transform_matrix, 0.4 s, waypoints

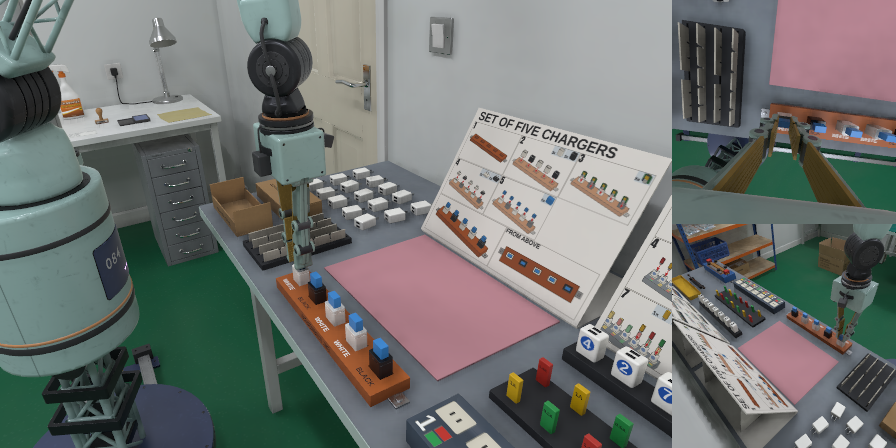R 527 -104 80, 0 1 -100, 42 -91 -1, 21. Base. Camera 573 -895 536, 3 89 -45, 100 -6 -5
matrix: 0.909 0.417 -0.004 0.527 0.417 -0.909 0.005 -0.104 -0.001 -0.006 -1.000 0.080; gripper: 0.021
base: 0.000 0.000 0.000

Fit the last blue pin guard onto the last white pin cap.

matrix: 0.909 0.418 -0.003 0.527 0.418 -0.909 0.006 -0.104 -0.001 -0.007 -1.000 0.080; gripper: 0.032
